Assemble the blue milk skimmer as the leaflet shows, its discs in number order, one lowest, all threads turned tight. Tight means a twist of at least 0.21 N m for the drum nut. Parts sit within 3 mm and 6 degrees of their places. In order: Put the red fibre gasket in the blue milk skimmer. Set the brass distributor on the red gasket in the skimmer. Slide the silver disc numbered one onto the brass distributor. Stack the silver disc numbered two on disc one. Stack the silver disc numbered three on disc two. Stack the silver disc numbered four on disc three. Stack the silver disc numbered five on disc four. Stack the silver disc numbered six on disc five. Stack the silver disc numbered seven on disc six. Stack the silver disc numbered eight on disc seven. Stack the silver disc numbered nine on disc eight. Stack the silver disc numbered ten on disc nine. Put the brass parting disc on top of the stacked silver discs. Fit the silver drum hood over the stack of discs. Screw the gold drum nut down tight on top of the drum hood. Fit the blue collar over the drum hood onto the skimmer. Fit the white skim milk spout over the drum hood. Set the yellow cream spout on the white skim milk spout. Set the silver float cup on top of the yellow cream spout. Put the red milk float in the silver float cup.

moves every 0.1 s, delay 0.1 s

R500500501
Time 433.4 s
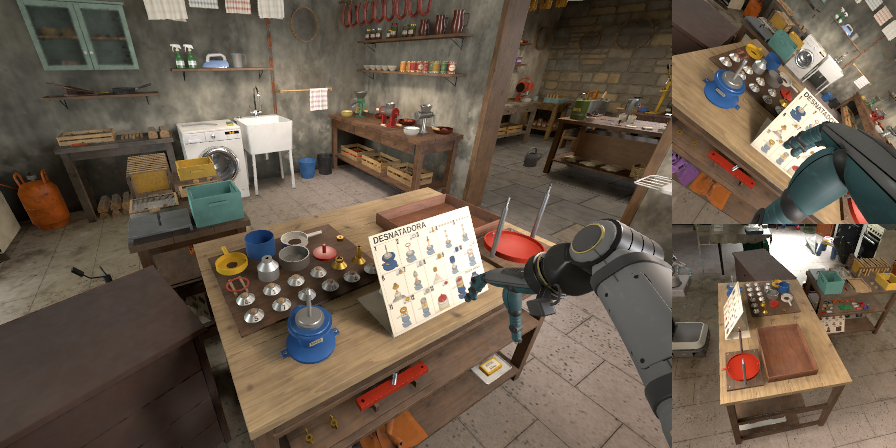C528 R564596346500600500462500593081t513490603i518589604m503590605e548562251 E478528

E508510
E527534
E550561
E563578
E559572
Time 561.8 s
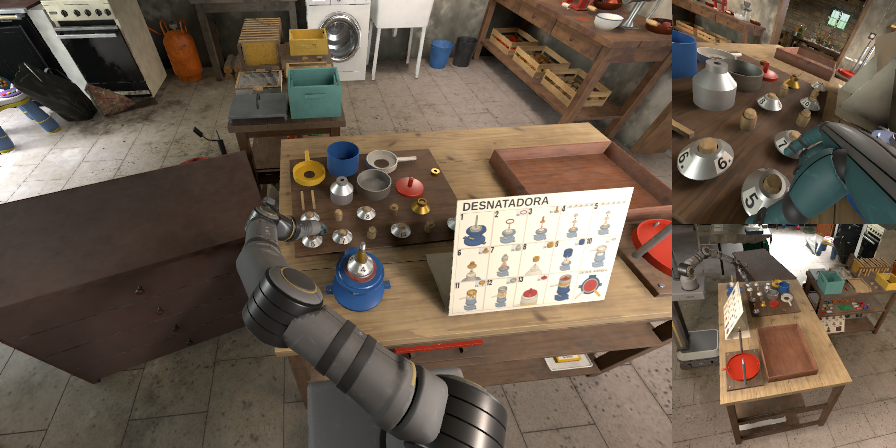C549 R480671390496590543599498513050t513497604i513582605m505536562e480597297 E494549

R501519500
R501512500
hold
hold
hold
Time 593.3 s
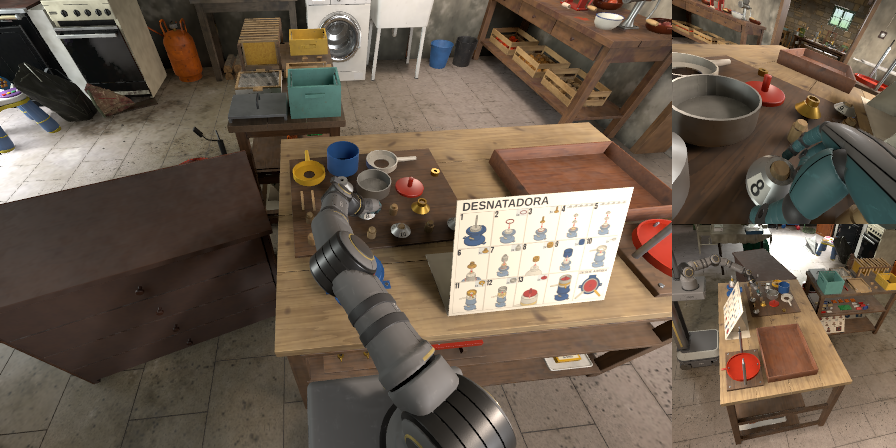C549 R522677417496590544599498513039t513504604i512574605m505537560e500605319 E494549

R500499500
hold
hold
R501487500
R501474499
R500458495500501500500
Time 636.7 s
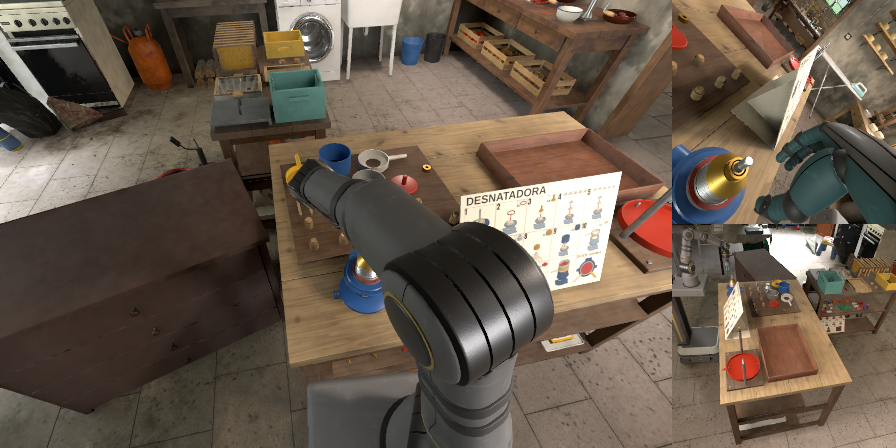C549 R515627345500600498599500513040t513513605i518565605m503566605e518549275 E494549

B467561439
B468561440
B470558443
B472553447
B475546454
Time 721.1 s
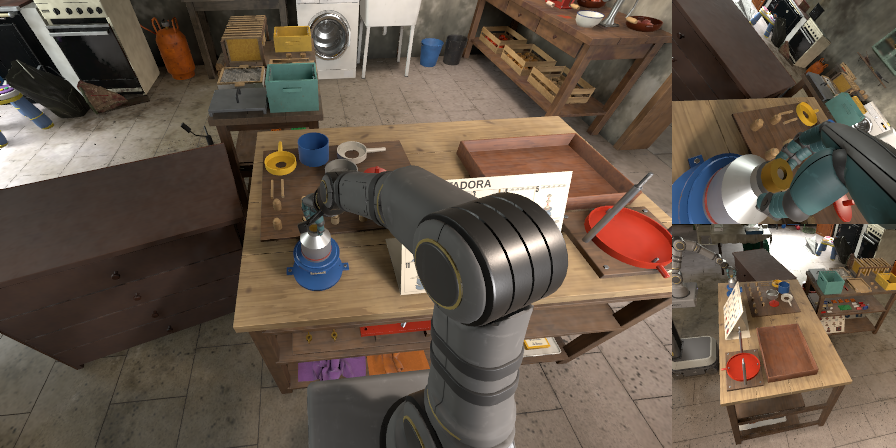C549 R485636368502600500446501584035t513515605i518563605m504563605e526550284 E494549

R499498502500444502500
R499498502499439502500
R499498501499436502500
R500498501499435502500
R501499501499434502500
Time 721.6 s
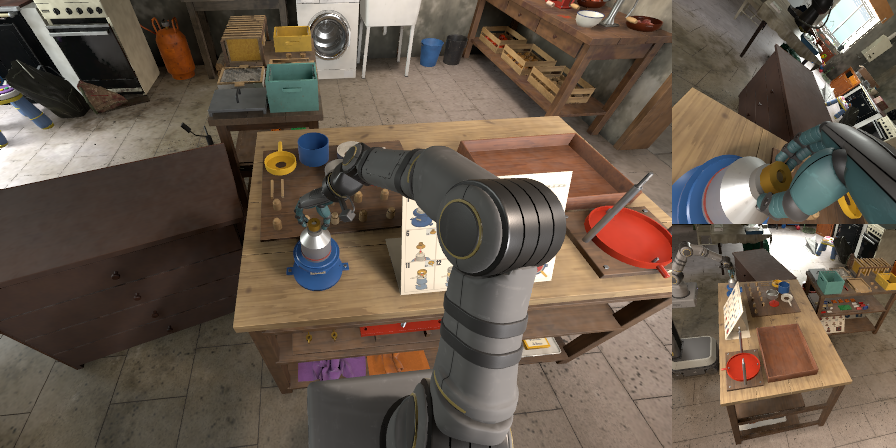C549 R485636368502600501402501520035t513515605i518563605m504563605e536556297 E494549

R501499501499435501500
R502500500499435500500
R502500500499447500500
R502501500499466500500
R501500500
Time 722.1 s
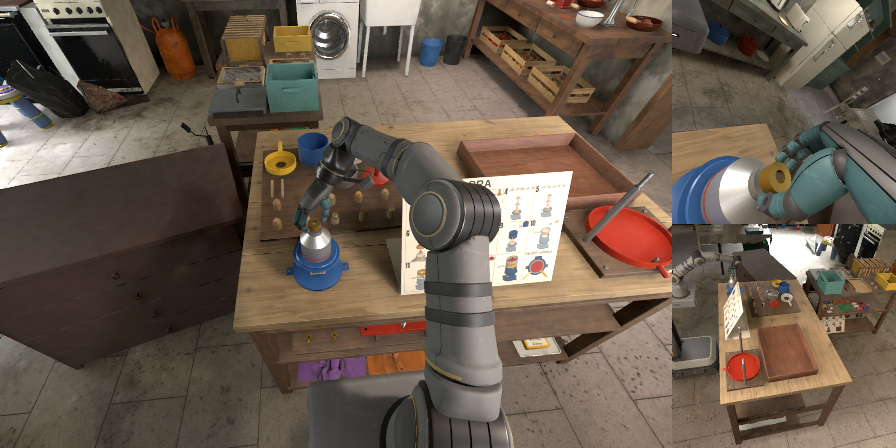C549 R485636368500600501421500439035t513515605i518563605m504563605e535572315 E494549

hold
hold
hold
Rt500504500i500498500m500497500
Rt500506500i500495500m500495500
Rt500506500m500495500
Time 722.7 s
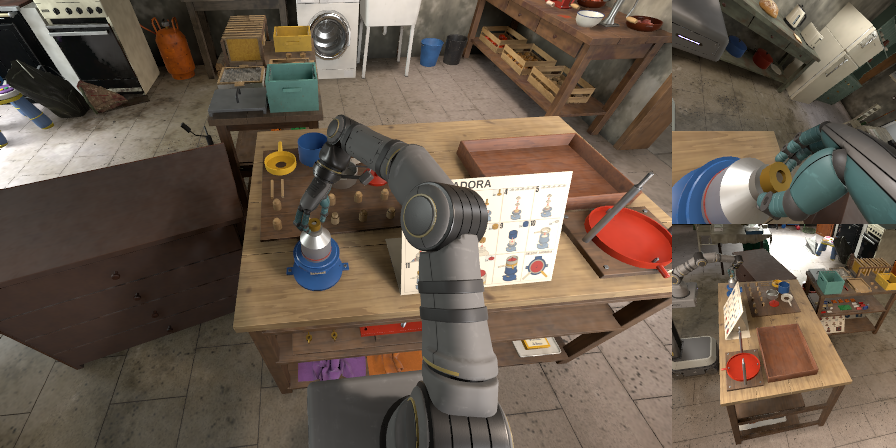C549 R485636369500600500426500433033t513517605i518562605m504562605e533575318 E494549

Rt500505500i500495500m500495500
Rt500500499i500496500m500495500
Ri500498500m500499500
Rt501509498i499496499m500498499
Rt501517496i499492498m500496498
R501500500500503500500t502523493i499488496m500493497
R500500500500520500500t502521494
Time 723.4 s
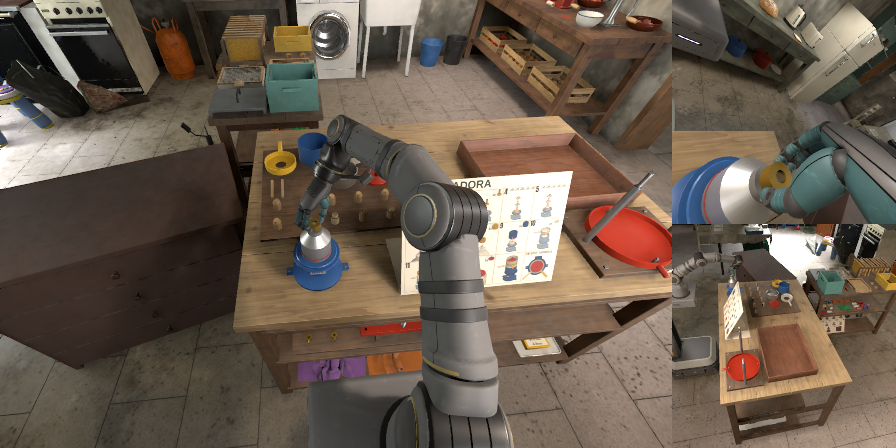C549 R485636369500600500426500433023t513522604i518557605m504557605e533575318 E494549

R500499500500540500500
R500499500500555500500
R500499500500562500500
R500499500500564500500
R501499500500565501500
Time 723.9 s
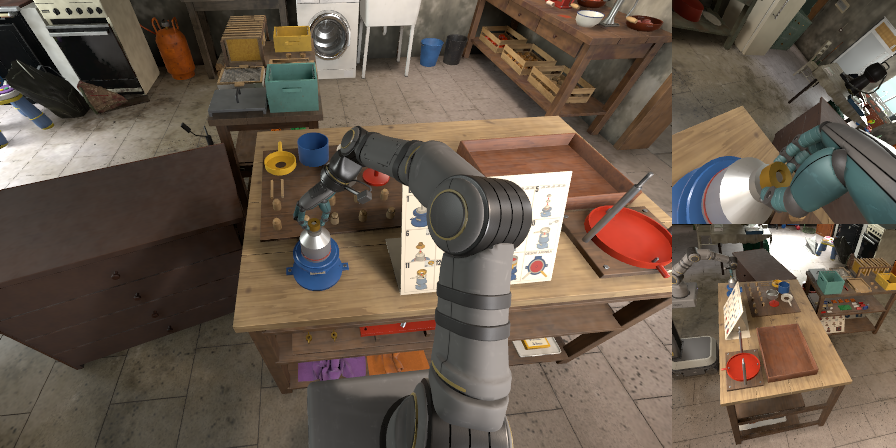C549 R485636369500600500401500486022t513522604i518557605m504556605e537565309 E494549

R501499500500565501500
R501500501501565500500
R501500501501560500500
R501500501501554500500
R501499501501548500500
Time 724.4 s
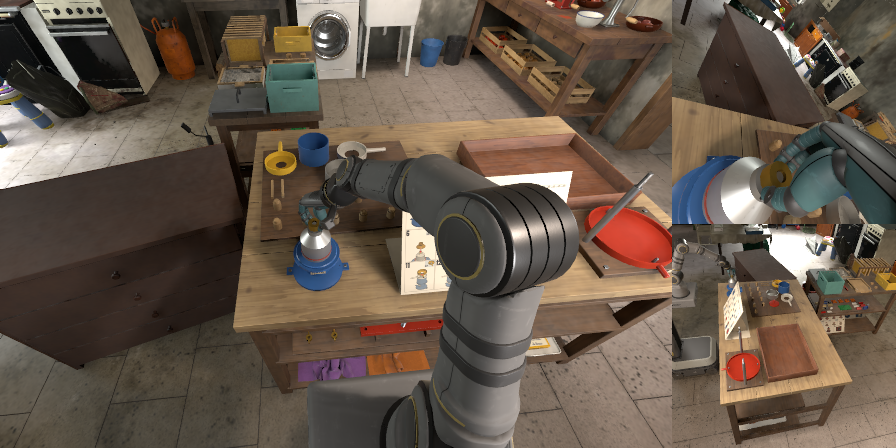C549 R485636369501600500427501568022t513523604i518557605m504557605e533552291 E494549

R501499501500545501500
R501499501500543501500
R501499501500544501500
R501499501500550500500
R501499501501556499500
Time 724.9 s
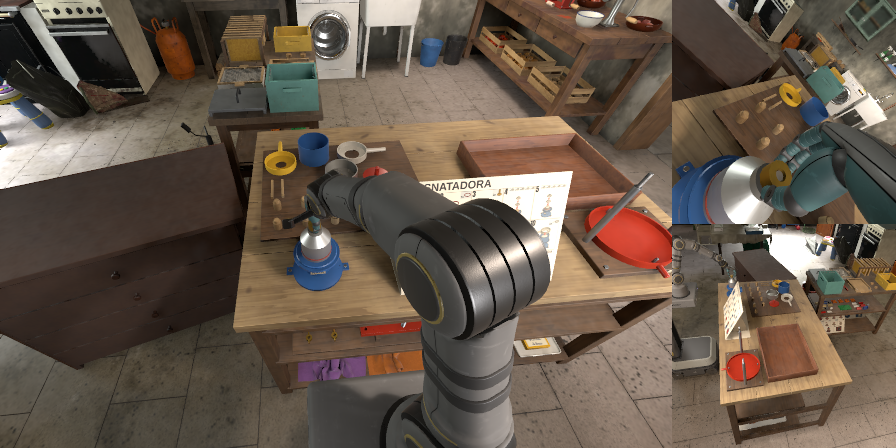C549 R485636368500600499481501598022t513523604i518558605m504557605e522550282 E494549

R501499502502562499500
R502499502502564499500
R502499502501566499500
R502499501501562499500t500519493i500487496
R502499500500545499500
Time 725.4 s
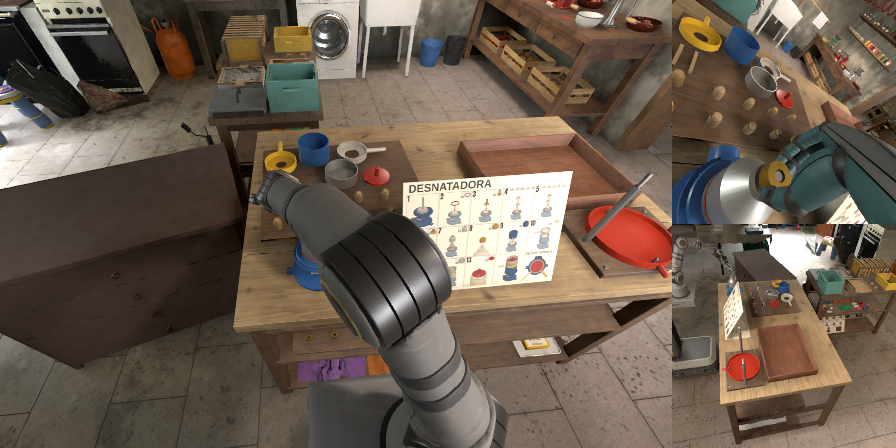C549 R485636369500600500562500579022t513522605i518557605m504556605e507555283 E494549

R502499500500526500500
R502499500
hold
Rt503521494i498489497
hold
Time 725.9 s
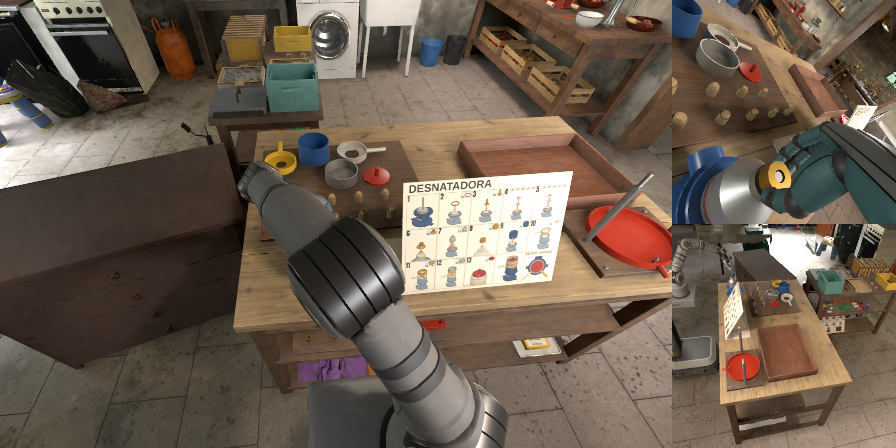C549 R485636369500600500583500556022t511522604i519556605m504556605e500561287 E494549

Rt501511497i499494498m500497499
Rt499500500i501500500m500499500
Rt499499500i501501500m500501500
Rt500499500i501502500m500502500
Rt500499500i500502500m500503500
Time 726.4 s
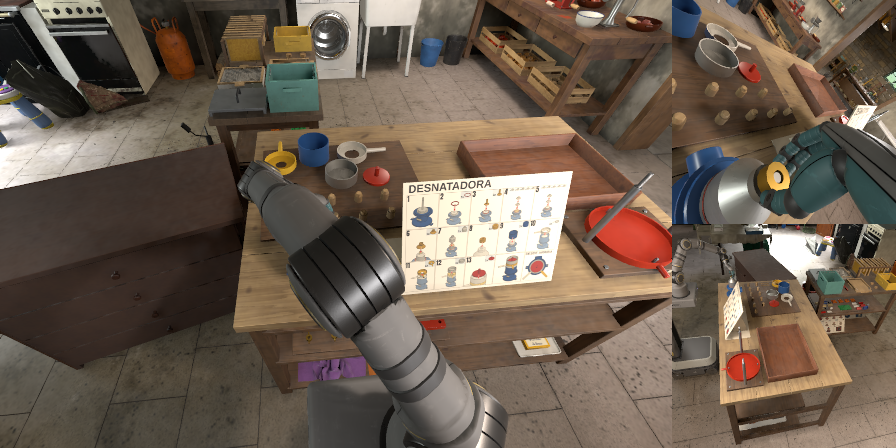C549 R485636369500600500583500556025t511519605i519558605m503556605e500561287 E494549

Rt500498499i500503500m500504500
Rt501495499i499504500m500505500
Rt501496500m500504500
Rt501498500
hold
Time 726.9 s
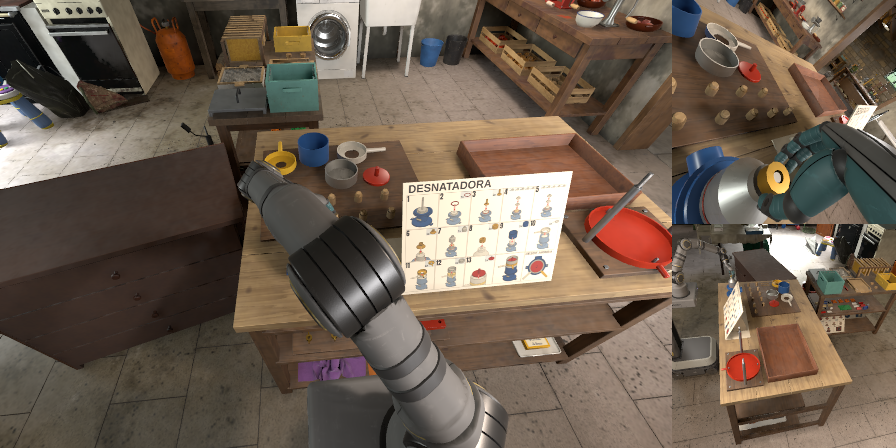C549 R485636369500600500583500556035t512515604i518562605m503562605e500561287 E494549

R501500500500489500500m500501500
R501500501500469500500
R501499500500451500500
R501499500500440500500
R501499499500437500500
R501500499500436500500
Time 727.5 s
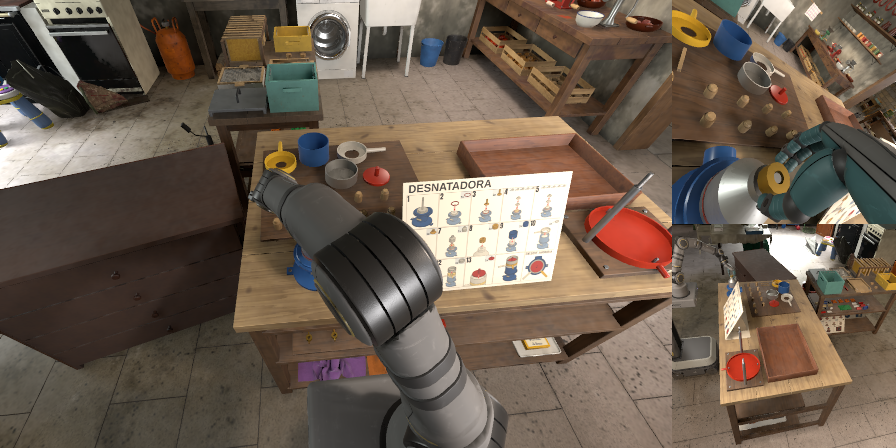C549 R485636369500600500552500585035t512515604i518563605m503563605e507555283 E494549

R501500499500440501500
R501499500500447501500
R502498502501453501500
R502498502501456500500
R502498502501456501500
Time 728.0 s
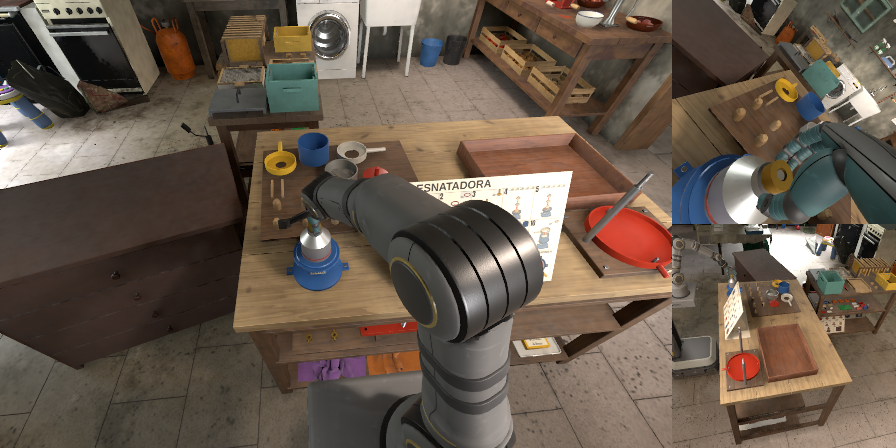C549 R485636368501600499474501597035t512515604i518563605m503563605e522550282 E494549

R501498502500455501500
R500498502500451502500
R499498502499445502500
R499498502499439502500e521521540
R499498501499436502500
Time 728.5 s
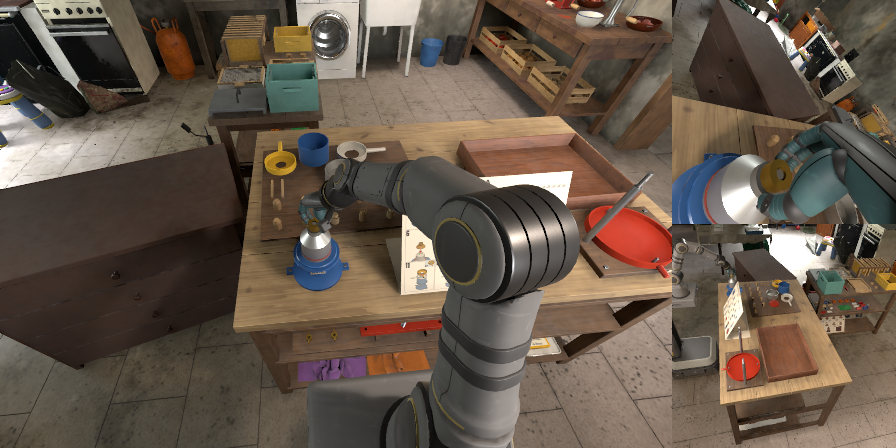C549 R485636368502600500421501561035t512515604i518563605m503563605e533552291 E494549

R500499501499434502500
R501499500499434502500
R502500501499435501500
R502500500499435501500
R502500500499447500500
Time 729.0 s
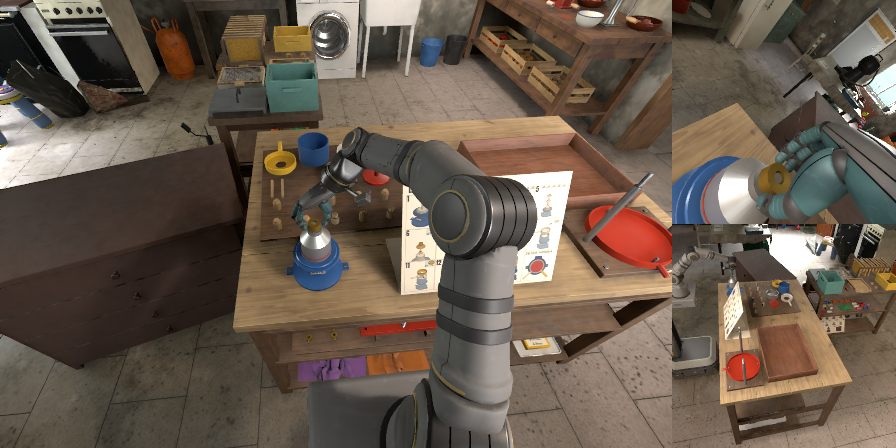C549 R485635368500600501403500474035t512515604i518563605m503563605e537565309 E494549

R501500500499466500500
R501500500
hold
hold
hold
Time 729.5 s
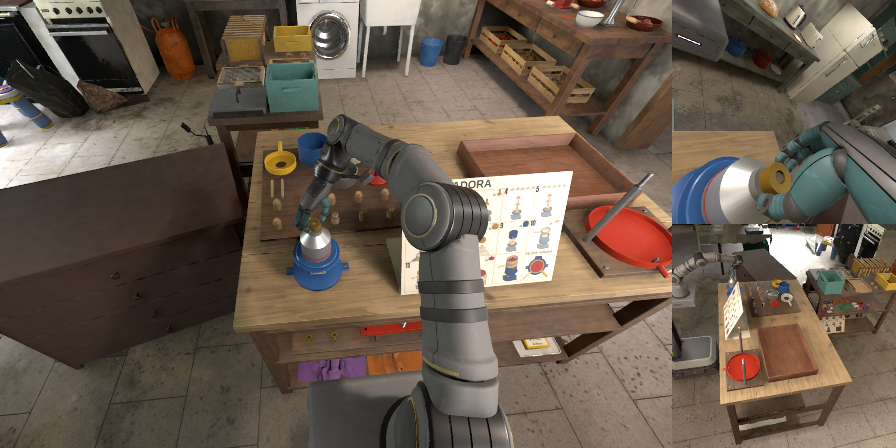C549 R485636368500600500426500432035t512515604i518563605m503563605e533575318 E494549

Rt500502500i500498500m500498500
Rt500505500i500496500m500495500
hold
Ri500496500m500496500
Rt500503500i500496500m500496500
Rm500496500
Rt500499500i499500500m500501500
Rt501507499i499496499m500499499
Rt501514496i499491497m500496498
Rt502519495i500488497m500493498
R501500500500503500500i500488497
